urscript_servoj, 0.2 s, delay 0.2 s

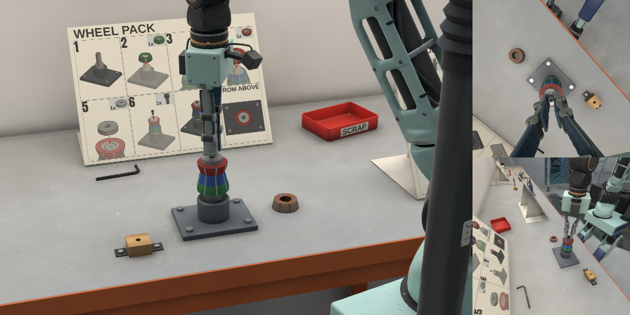R joints -43 23 -33 93 13 68 139, 498 147 162, 0 -1 -100, -74 67 -1, 11. Torso joints 306. Camera -646 710 734, 80 -43 -43, -47 -88 -1
servoj([-0.7551, 0.3962, -0.5809, 1.6262, 0.2244, 1.1859, 2.4294])
rq_move(235)
set_torso([0.306])

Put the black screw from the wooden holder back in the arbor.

rq_move(213)
